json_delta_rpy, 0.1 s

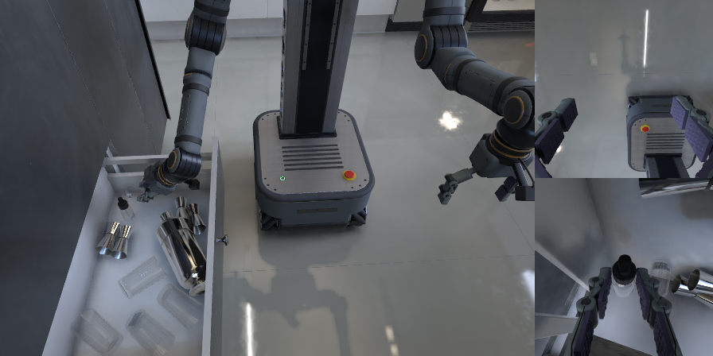R 293 -524 63, -24 -64 -73, 96 -6 -27, 30. L 531 217 281, 0 0 -100, 0 -100 0, 106. Camera 941 -218 860, -65 4 -76, 6 100 0

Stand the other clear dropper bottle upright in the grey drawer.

{"right": {"position": {"x": -1.1, "y": -1.8, "z": 1.3}, "rotation": {"roll": -0.1, "pitch": 2.8, "yaw": -0.7}, "grip": 0.24}}
